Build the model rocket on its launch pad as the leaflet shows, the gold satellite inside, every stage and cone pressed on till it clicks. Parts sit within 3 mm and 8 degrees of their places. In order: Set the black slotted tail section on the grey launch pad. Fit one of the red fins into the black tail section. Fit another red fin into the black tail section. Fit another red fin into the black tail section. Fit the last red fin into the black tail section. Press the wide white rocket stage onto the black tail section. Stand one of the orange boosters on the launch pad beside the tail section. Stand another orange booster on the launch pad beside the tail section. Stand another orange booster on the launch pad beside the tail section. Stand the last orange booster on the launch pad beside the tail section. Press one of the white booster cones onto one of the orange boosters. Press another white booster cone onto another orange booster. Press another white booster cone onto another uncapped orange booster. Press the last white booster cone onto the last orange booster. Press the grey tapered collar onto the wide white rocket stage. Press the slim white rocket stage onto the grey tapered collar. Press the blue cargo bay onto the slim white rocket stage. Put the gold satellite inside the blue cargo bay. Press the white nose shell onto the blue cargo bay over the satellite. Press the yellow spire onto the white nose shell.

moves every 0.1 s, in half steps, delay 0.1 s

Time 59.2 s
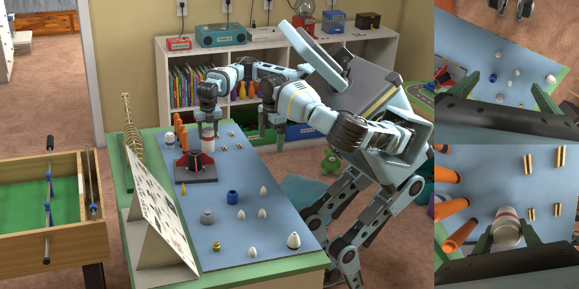C529 R492752728499600499596501529054e534700793 L550711635500600500543500410110e598669577

R483424438500548500500e462468443
R481424425502558498500
R477424419502562500500
R476432415500566500500
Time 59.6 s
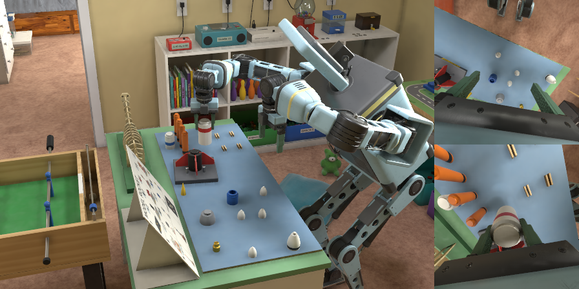C529 R489736716500600500600500498054e528694782 L550711635500600500543500410110e598668576

R476440415500568500500
R476454413500568502500e476466411
R476468415500566502500
R480490427500558502500
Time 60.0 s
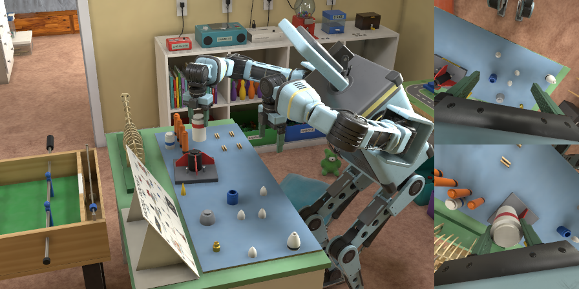C529 R484723697500600500586500449054e521687763 L550710635500600500543500410110e598668576

R485510442500548502500
R490522465500530500500
R494526483498514500500
R498518496
